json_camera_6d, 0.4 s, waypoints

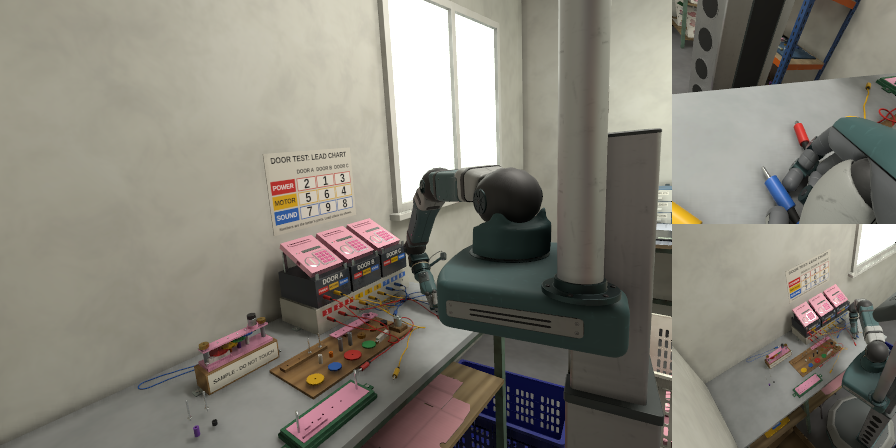R 349 290 1213, 40 92 6, -29 19 -94, 9, tips 18 30 106, 18 64 108, 6 43 74. Camera 527, -10 -98 -18
{"arm": {"position": [0.349, 0.290, 1.213], "rotation": [0.869, -0.356, -0.343, -0.293, 0.188, -0.938], "gripper": 0.009, "thumb": [0.018, 0.030, 0.106], "index": [0.018, 0.064, 0.108], "middle": [0.006, 0.043, 0.074]}}

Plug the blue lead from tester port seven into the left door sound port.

{"arm": {"position": [0.356, 0.289, 1.216], "rotation": [0.865, -0.353, -0.356, -0.307, 0.189, -0.933], "gripper": 0.002, "thumb": [0.018, 0.034, 0.107], "index": [0.018, 0.059, 0.108], "middle": [0.006, 0.043, 0.074]}}
